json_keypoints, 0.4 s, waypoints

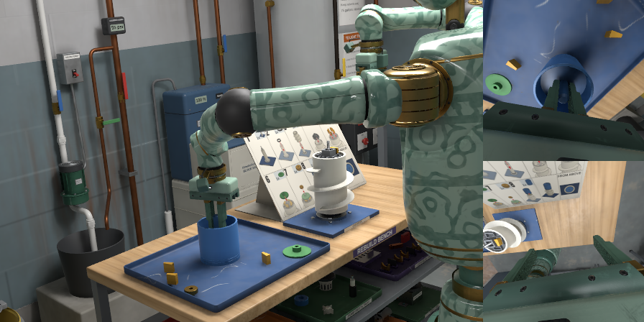R 426 -331 317, 0 0 -100, 0 -100 0, 110. L 544 267 87, 0 -1 -100, 98 22 0, 17. Base. Camera -400 1300 613, 62 -75 -25, -78 -62 -8
{"right": {"points": [426.7, -330.7, 436.8, 426.5, -265.7, 316.8, 426.4, -395.7, 316.8]}, "left": {"points": [543.8, 268.2, 207.4, 562.4, 271.0, 87.4, 526.2, 262.8, 87.4]}, "base": [0.0, 0.0, 0.000]}

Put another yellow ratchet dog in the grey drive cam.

{"right": {"points": [426.2, -330.8, 437.1, 426.1, -265.8, 317.1, 426.1, -395.8, 317.1]}, "left": {"points": [542.9, 268.4, 207.5, 570.9, 273.3, 87.5, 516.1, 261.0, 87.4]}, "base": [0.1, 0.1, 0.000]}
